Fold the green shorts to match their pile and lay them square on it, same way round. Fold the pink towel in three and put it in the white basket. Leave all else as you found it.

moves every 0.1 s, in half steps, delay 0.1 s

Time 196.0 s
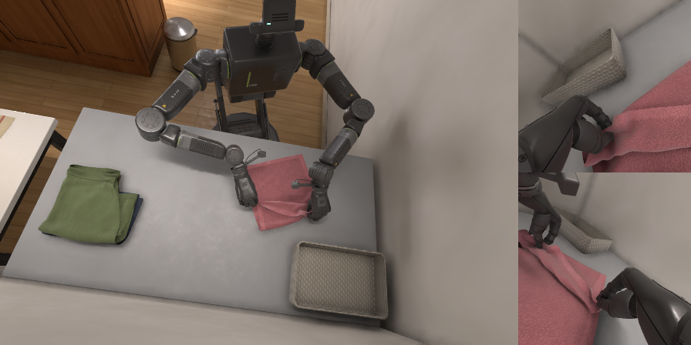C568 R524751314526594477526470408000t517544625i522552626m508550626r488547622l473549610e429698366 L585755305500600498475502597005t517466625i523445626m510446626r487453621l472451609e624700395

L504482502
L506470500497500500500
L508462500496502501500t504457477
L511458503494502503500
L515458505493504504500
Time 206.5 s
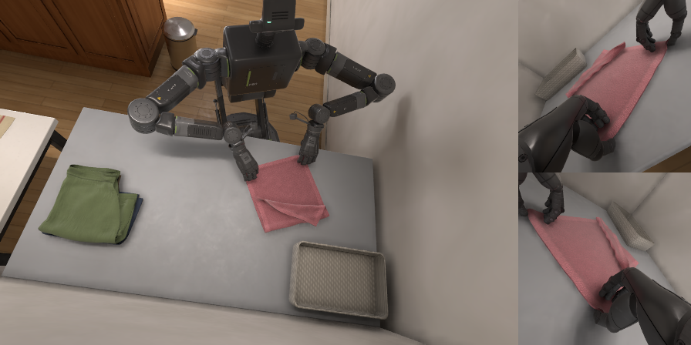C568 R520757350504600495565494424025t515525625i521564626m504566626r487565622l473570610e424692370 L579757370499600494515506599028t514476624i521434626m504434625r488437622l472435609e655702431

Rt500506500i500493500m500494500r500494500l500494499 Lt501494500i500506500m500505500r500506500l501505500
Rt500506499i500492499m500494499r500494500l500494499 Lt500494500i500507500m500505500r500506500l501505500
Rt500506499i500492499m499494499r500494500l500495500 Lt500494500i500507500m500506500r500506500l500505500
Rt500505500i500492499m499494500r500494500l500496500 L503504503t500494500i500508499m500506500r500506499l500504500
Ri500493499m500495500r500494500l500495500 Lt500494500i500509499m500506500r500506499l500504500
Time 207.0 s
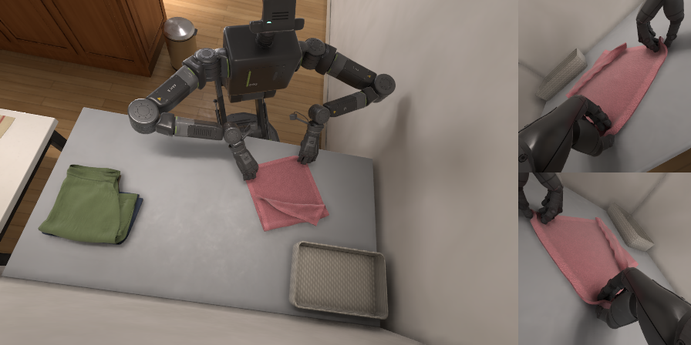C568 R520757350504600495565493424008t515533624i522556626m504557625r487556622l472562609e424692370 L579757370499600493515507599013t515468625i521441627m504441626r488447622l472443609e655702431

Rt500504500i499492498m500495500r500494500l500495500 Lt500494500i500509499m500506500r500505500l500505500
Rt500505500m500494500r500494500l500495500 Lt500494499i499509498m500506499l500505500
Rt500506499m500494499l500495500 Lt500494500i499508498l500505500
Rt500503499i500497499m500498499l500494500 Lt500493500i499504499m500501499
Rt501518494i499488496m501494497l500494500 Lt500491497i499508497m500504498
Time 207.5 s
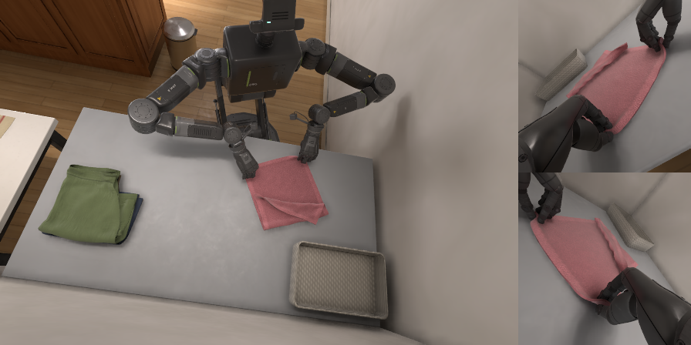C568 R520757350505600495565493424002t515535625i521552626m504553626r487547622l472553609e424692370 L579757370498600493515507599002t515463626i521447626m504446626r488453622l472450609e655702431

Rt503532486i498481492m501490495 Lt502475489i498517493m501509496
Rt505542477i497475488m501487493l501498500 Lt505463480i497525488m501514494
Lt506459477i498527487m501514494
Rm501487493
hold
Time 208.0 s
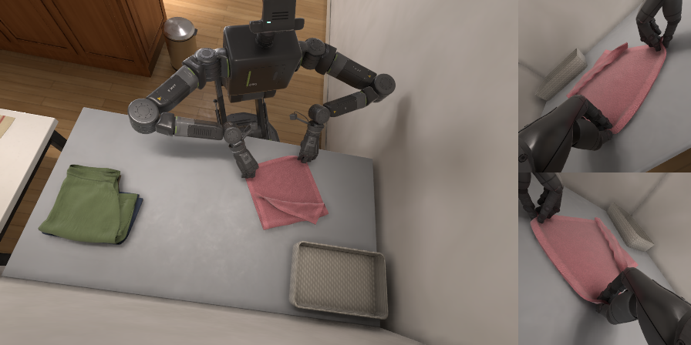C568 R520757350504600495565493424000t516537625i521551626m504552625r487547622l473549609e424692370 L579757370499600493515507599000t515460625i521448626m504448626r488453622l472451609e655702431

hold
R496490498501504499500 L503490500501498501500m501513493
R497474497502508496500i497475487 L504474496501496504500
R499452493503514492500m502490495 L508452488498492507500t506460477i496526487
R502436490502516490500 L508436482497490508500
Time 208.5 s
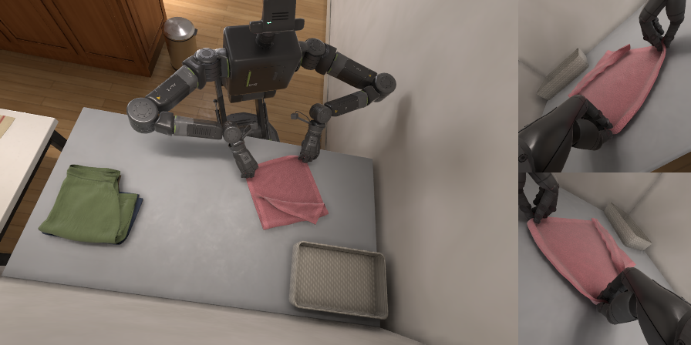C568 R520752349507600496560493421000t516540624i522552626m503549624r487547622l473549609e423691370 L579752369496600493512507599000t515460624i522449626m503449625r488453622l472451609e655700432

R504428486501514489500 L507428478495490510500
R502430485498512489500 L506428476492490509500e503468503
R502430482498512489500 L507430475492488509500
R505430482498512489500e495472507 L509430474491488508500t506460477
R505428482496512490500 L509430474493488507500
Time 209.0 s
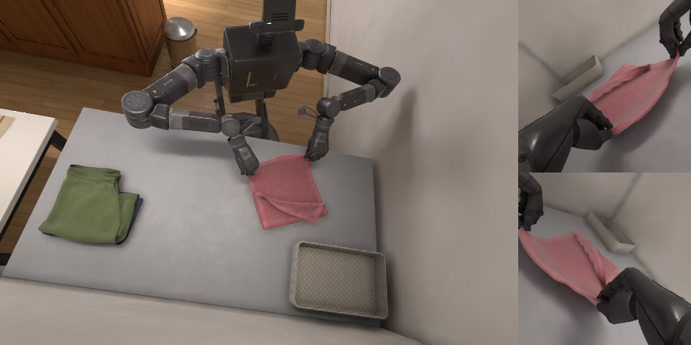C568 R521737345515599494551487415000t516540624i522552626m502549624r487547622l473549609e422686372 L581737363490599488503513599000t515460624i522449626m503449625r488453622l472451609e656694433

R505430482496510490500 L507430475493488507500
R504432483496510490500 L505432479492488509500
R502430485498512489500 L505430479491490508500
R502428487495512488500 L507430483490490507500
R503428489493510490500 L505428488488490505500
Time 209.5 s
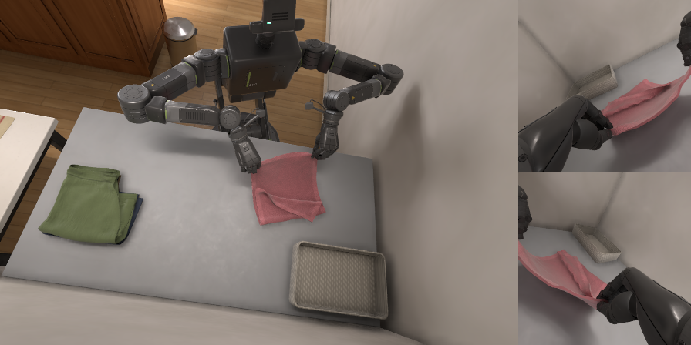C568 R522719340524597490541481411000t516540624i522552626m502549624r487547622l473549609e421680374 L583719356485597480492519598000t515460624i522449626m503449625r488453622l472451609e655689432

R502428490491508492500e503472506 L502428490488490505500e496470498
R500428492491508492500 L502426490490492504500
R500426492492510491500 L503426492490492504500
R502426493492510491500 L503426492489490502500
R502424493491510492500 L502426493487490504500
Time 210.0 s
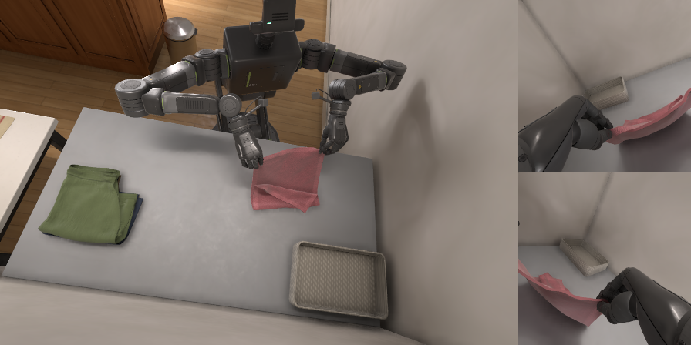C568 R523701337530593481532472409000t516540624i522552626m502549624r487547622l473549609e422674375 L584701353483594469484528595000t515460624i522449626m503449625r488453622l472451609e654682432

R500428494491508492500 L502428496487490504500t506460477
R500440497493506493500 L501440499490492504500
R501456499495506494500 L500454500
R500474500e501486504 L499474501497498500500
Le499492501
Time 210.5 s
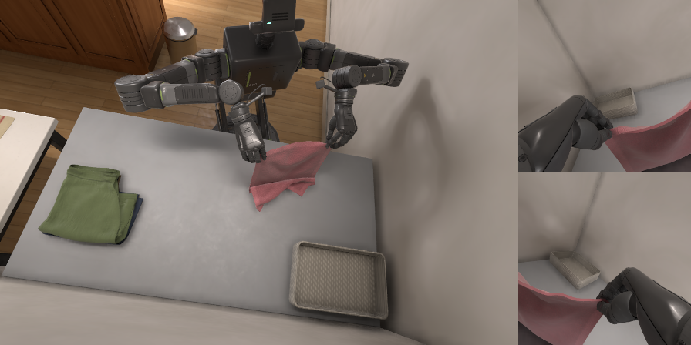C568 R524686335534590474524464410000t516540624i522552626m502549624r487547622l473549609e424668376 L584686351484591461477535591000t515459624i522449626m503449625r488453622l472451609e652676430

hold
hold
hold
hold
hold
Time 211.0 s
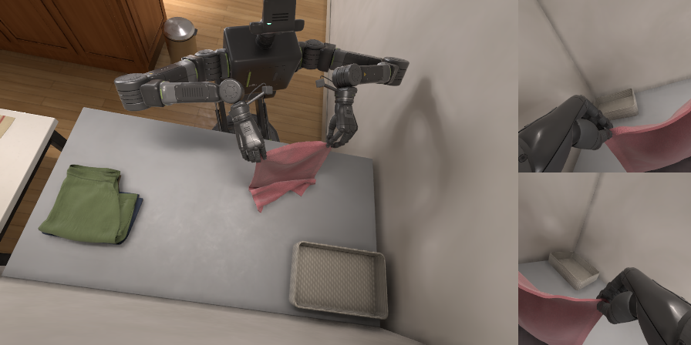C568 R524686335534590474524464410000t516540624i522552626m502549624r487547622l473549609e424668376 L584686351484591461477535591000t515459624i522449626m503449625r488453622l472451609e652676430

hold
hold
hold
hold
hold
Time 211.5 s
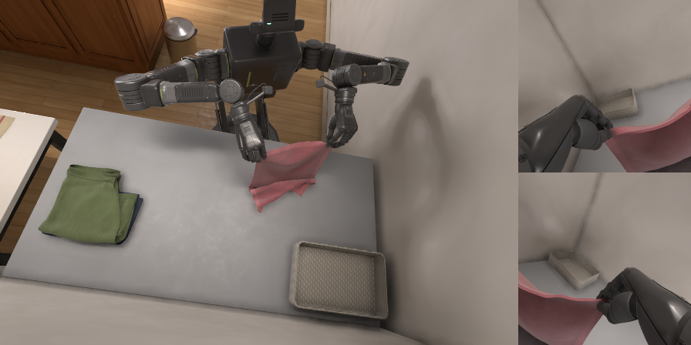C568 R524686335534590474524464410000t516540624i522552626m502549624r487547622l473549609e424668376 L584686351484591461477535591000t515459624i522449626m503449625r488453622l472451609e652676430

hold
hold
R498486504499500499500 L501486504499498501500
R497472505496502498500 L501472507496498501500
R495454510495502497500 L499454511493498501500
R495444515493504498500 L498444515492496500500
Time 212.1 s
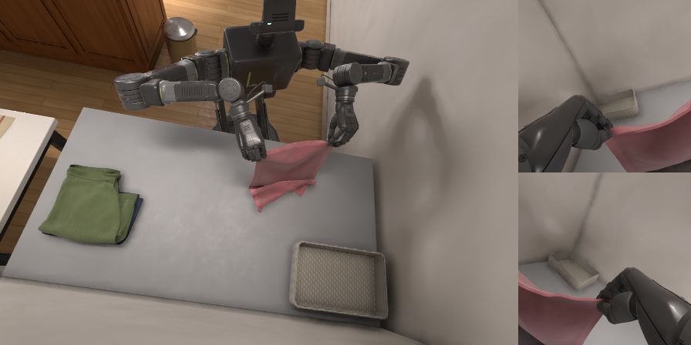C568 R523683336535590472523463410000t516540624i522552626m502549624r487547622l473549609e423667377 L584683352484590459476537590000t515459624i522449626m503449625r488453622l472451609e652674431

R493438519492504497500 L498438518492496500500
R493440519492504497500 L497440521492496500500e495470510
R493440519492504497500 L496440522492496500500
R493440522492504497500 L496440522492496500500
R492444524493504495500 L496444522490496501500
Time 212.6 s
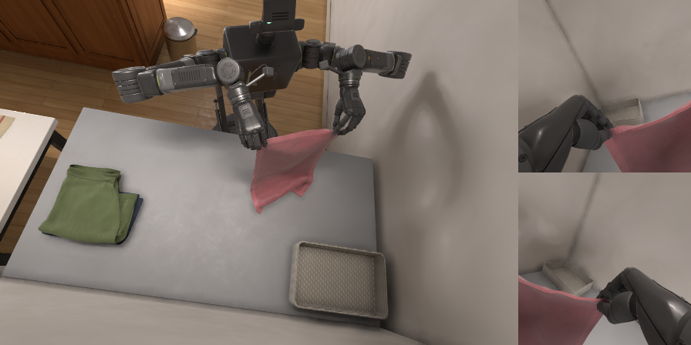C568 R522669339536587466519457412000t515540624i522552626m502549624r487547622l473549609e424662379 L584669356486587453473543586000t515459624i522449626m503449626r488453622l472451609e650668432

R492444524493504495500 L497444524490496501500
R491444526492504497500 L496444528492496500500
R491444529490502498500 L494444529492496500500
R493446531490502498500e499476520 L493446531490498498500
R491448532492502497500 L492448534490498498500e492472515
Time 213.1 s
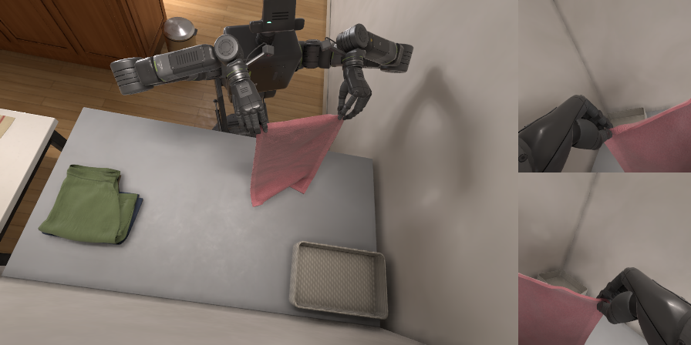C568 R520654345538583458515450415000t515541624i522552626m502549624r487547622l473549609e424656383 L583654362487582445470550581000t515459624i522449626m503449626r488453622l472451609e648662434

R491450535492502497500 L492448536490498498500
R492448539492502497500 L491448538490498498500
R491450541492504497500 L489450539490498498500
R491452541492502497500 L489452539492496500500
R491460535493502498500 L491460535493498498500
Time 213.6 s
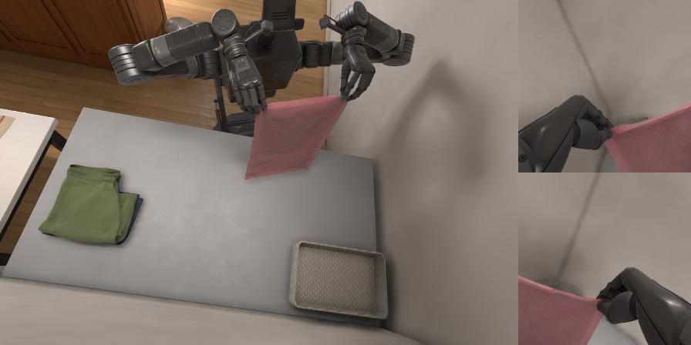C568 R518643353539579452512444418000t515541624i522552626m502549624r487547622l473549609e424651387 L581643369490578439470556577000t515459624i522449626m503449626r488453622l472451609e646656436

R494470527494502500500 L491470526496498498500
R496484514 L495484515
R500494506
hold
hold
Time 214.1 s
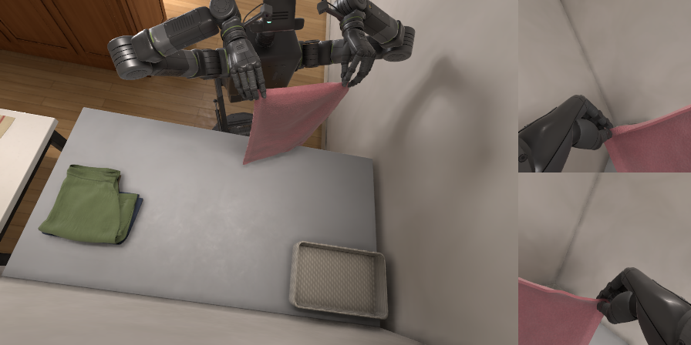C568 R516637358539576448511441420000t515541624i522552626m502549624r487547622l473549609e424648389 L579637375491576436469559575000t515459624i522449626m503449626r488453622l472451609e644652438

hold
hold
hold
R500498500499500499500 L500498500
hold
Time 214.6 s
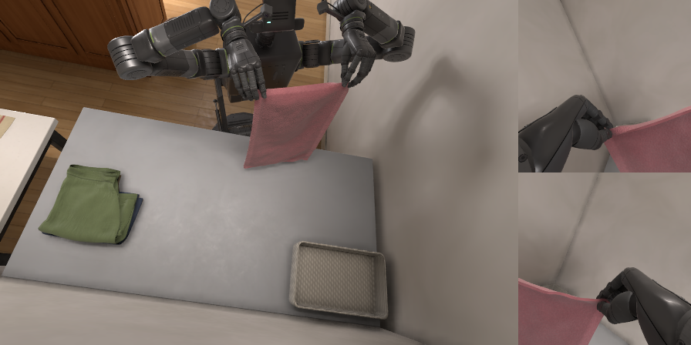C568 R517637358539576448511441420000t515541624i522552626m502549624r487547622l473549609e424648389 L579637375491576436469559575000t515459624i522449626m503449626r488453622l472451609e644652438

hold
hold
hold
hold
hold
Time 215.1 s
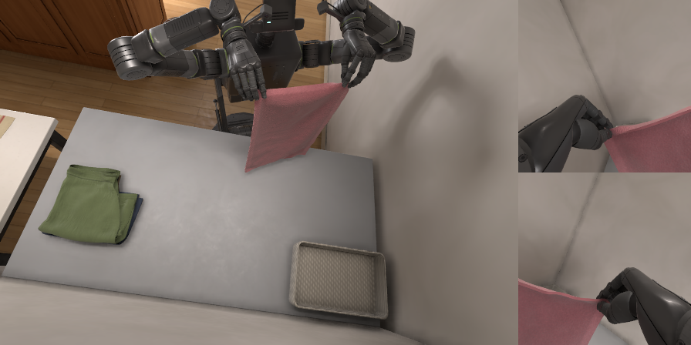C568 R517637358539576448510440420000t515541624i522552626m502549624r487547622l473549609e424648389 L579637374491576436469559575000t515459624i522449626m503449626r488453622l472451609e644652437

hold
hold
hold
hold
hold
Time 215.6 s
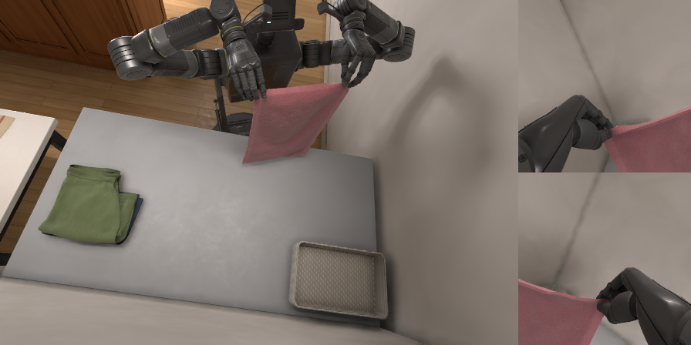C568 R517637358539576448510440420000t515541624i522552626m502549624r487547622l473549609e424648389 L579637374491576436469559575000t515459624i522449626m503449626r488453622l472451609e644652437

hold
hold
hold
hold
hold
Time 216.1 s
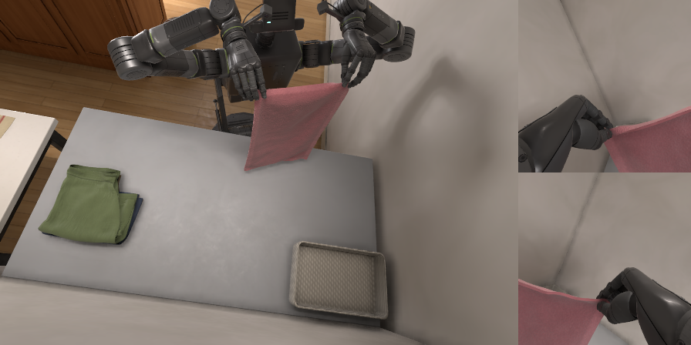C568 R517637358539576448510440420000t515541624i522552626m502549624r487547622l473549609e424648389 L579637374491576436469559575000t515459624i522449626m503449626r488453622l472451609e644652437

hold
hold
hold
hold
hold
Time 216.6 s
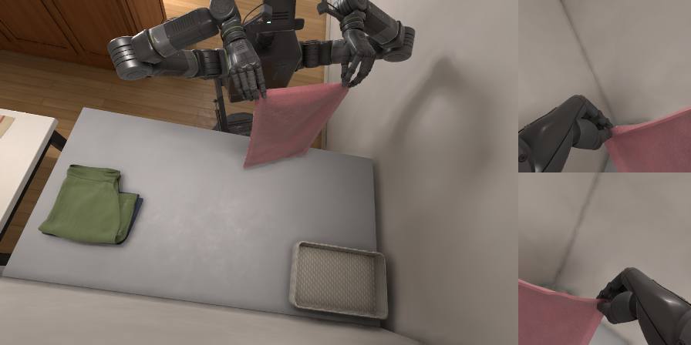C568 R517637358539576448510440420000t515541624i522552626m502549624r487547622l473549609e424648389 L579637374491576436469559575000t515459624i522449626m503449626r488453622l472451609e644652437

hold
hold
hold
hold
hold
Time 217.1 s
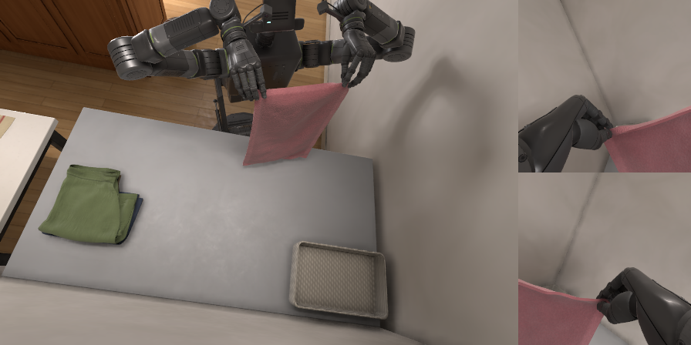C568 R517637358539576448510440420000t515541624i522552626m502549624r487547622l473549609e424648389 L579637374491576436469559575000t515459624i522449626m503449626r488453622l472451609e644652438

hold
hold
hold
hold
hold
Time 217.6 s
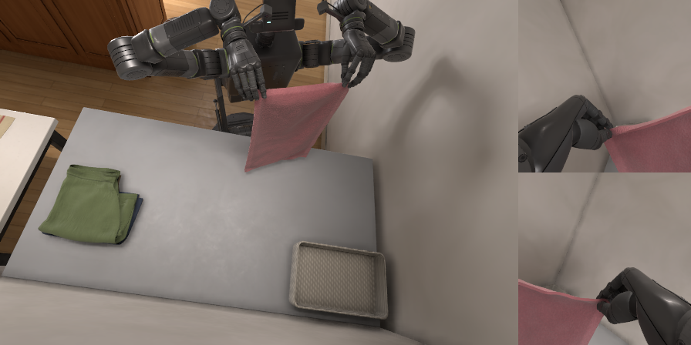C568 R517637358539576448510440420000t515541624i522552626m502549624r487547622l473549609e424648389 L579637374491576436469559575000t515459624i522449626m503449626r488453622l472451609e644652438

hold
hold
hold
hold
hold
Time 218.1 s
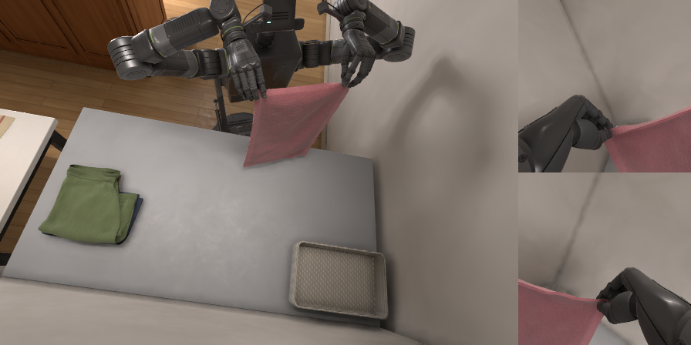C568 R517637358539576448510440420000t515541624i522552626m502549624r487547622l473549609e424648389 L579637374491576436469559575000t515459624i522449626m503449626r488453622l472451609e644652437

hold
hold
hold
hold
hold
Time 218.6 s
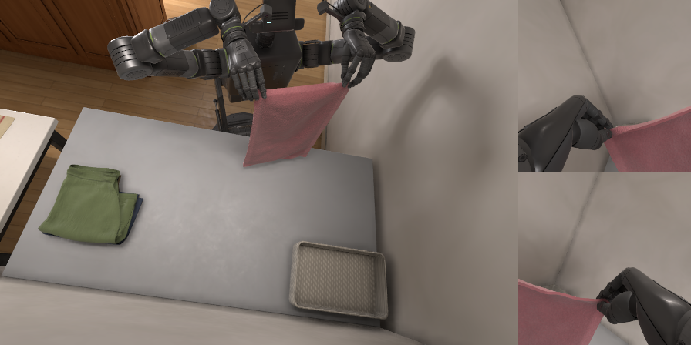C568 R517637358539576448510440420000t515541624i522552626m502549624r487547622l473549609e424648389 L579637374491576436469559575000t515459624i522449626m503449626r488453622l472451609e644652438

hold
hold
hold
hold
hold
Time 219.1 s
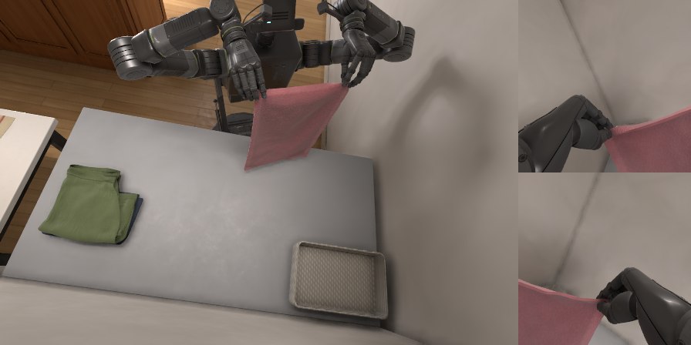C568 R517637358539576448510440420000t515541624i522552626m502549624r487547622l473549609e424648389 L579637374491576436469559575000t515459624i522449626m503449626r488453622l472451609e644652437

hold
hold
hold
hold
hold
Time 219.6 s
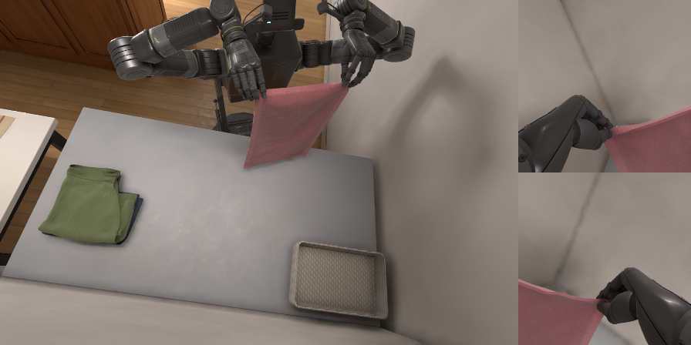C568 R517637358539576448510440420000t515541624i522552626m502549624r487547622l473549609e424648389 L579637374491576436469559575000t515459624i522449626m503449626r488453622l472451609e644652437

hold
hold
hold
R496502517503498500500e500504497 L496500514501500501500
R493504528507498502500e502506493 L493504528504502502500
R489510536508498503500e502504496 L491510538507504502500
